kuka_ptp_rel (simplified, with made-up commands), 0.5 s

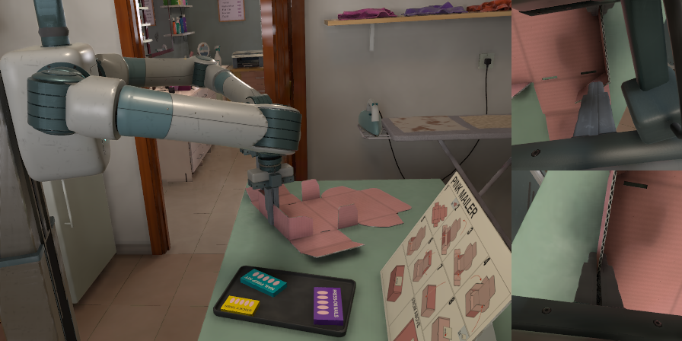R joints 79 13 -105 92 78 -73 -13, 566 13 18, 0 0 -100, 99 10 0, 2. L joints 85 32 -103 104 82 -76 -10, 574 138 84, 0 -1 -100, -99 -10 0, 0. Torso joints 795. Base. Camera 228 -1166 610, 23 92 -33, 96 -26 -6

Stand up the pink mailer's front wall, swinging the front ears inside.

R: PTP_REL {A1 -0.56, A2 1.96, A3 -0.99, A4 0.71, A5 -1.03, A6 1.30, A7 -0.78}
R: GRIP(0.4)
L: PTP_REL {A1 0.11, A2 -0.11, A3 0.10, A4 -0.16, A5 0.23, A6 -0.14, A7 -0.11}
L: GRIP(0.4)
